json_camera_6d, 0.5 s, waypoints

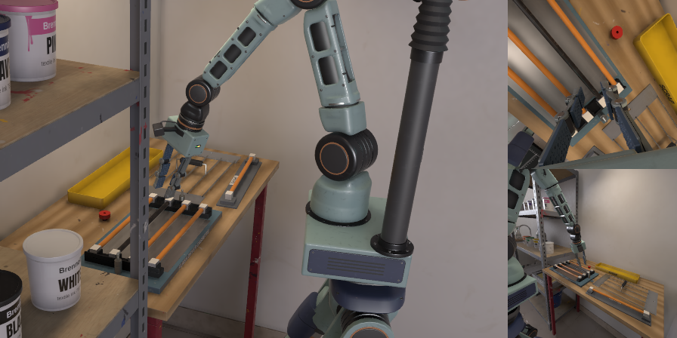R -224 41 1638, -38 81 46, -69 -57 44, 32. Base. Camera 795, 7 -92 -39
{"arm": {"position": [-0.224, 0.041, 1.638], "rotation": [-0.614, 0.151, -0.774, -0.694, -0.571, 0.439], "gripper": 0.032}, "base": [0.000, 0.000, 0.000]}

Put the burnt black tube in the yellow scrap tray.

{"arm": {"position": [-0.243, 0.080, 1.548], "rotation": [-0.292, 0.359, -0.886, -0.878, -0.468, 0.100], "gripper": 0.032}, "base": [0.000, 0.000, 0.000]}
